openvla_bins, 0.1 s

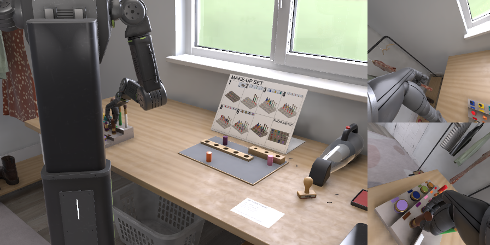R -329 -8 1819, 0 93 36, -86 -18 47, 15, tips 13 25 104, 20 52 105, 5 52 105, -8 35 47, -18 34 43. L -489 -512 1764, 0 93 36, 13 36 -93, 81, tips 13 10 103, 18 -89 104, 3 -90 105, -11 -90 102, -24 -88 86. Base. Camera 1511, 0 -93 -36

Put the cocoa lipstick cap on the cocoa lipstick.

128 129 129 128 128 128 0 128 128 128 128 128 128 128 128 128 128 128 128 128 128 128 128 128 128 128 128 128 255 128 128 128 128 128 128 128 128 128 128 128 128 128 128 128 128 128 128
